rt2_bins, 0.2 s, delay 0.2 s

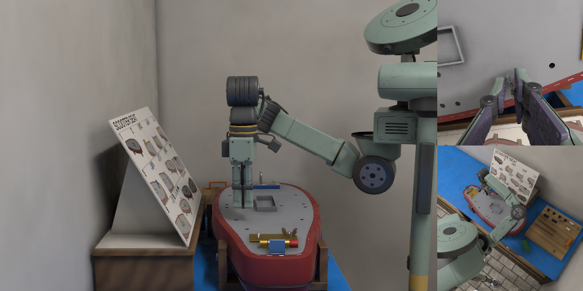R 482 374 168, 0 0 -100, -21 98 0, 11. Base. Camera 134 1350 451, 38 -91 -15, -92 -38 -2

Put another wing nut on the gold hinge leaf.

0 108 159 128 128 128 128 255 128 128 128
